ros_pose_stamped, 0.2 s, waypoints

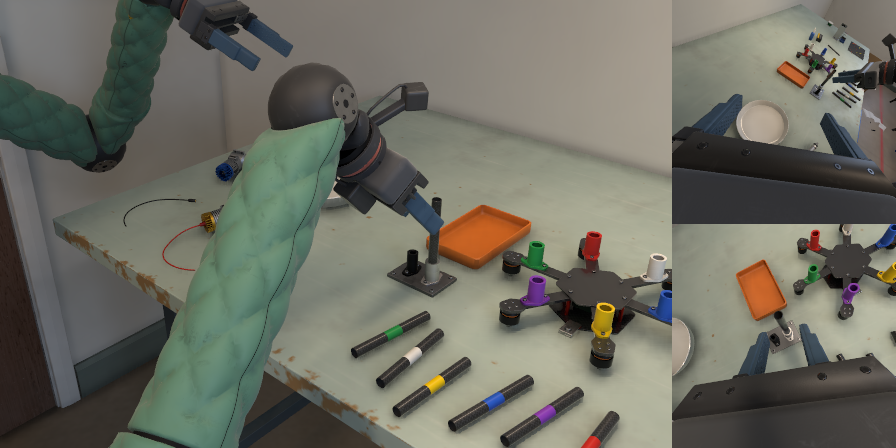R 813 52 109, 55 37 -75, 56 -83 0, 43. L 610 349 213, 82 -32 -48, -30 -95 11, 110. Camera 741 -715 511, -3 88 -48, 100 3 -1
right_pose: {position: {x: 0.8128, y: 0.0520, z: 0.1087}, orientation: {x: -0.893, y: -0.275, z: -0.340, w: 0.103}}
right_gripper: {position: 0.0429}
left_pose: {position: {x: 0.6102, y: 0.3490, z: 0.2133}, orientation: {x: 0.854, y: -0.106, z: 0.495, w: 0.124}}
left_gripper: {position: 0.1100}

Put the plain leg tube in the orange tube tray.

right_pose: {position: {x: 0.8180, y: 0.0560, z: 0.1002}, orientation: {x: -0.894, y: -0.270, z: -0.342, w: 0.105}}
right_gripper: {position: 0.0399}
left_pose: {position: {x: 0.6103, y: 0.3492, z: 0.2132}, orientation: {x: 0.854, y: -0.106, z: 0.495, w: 0.124}}
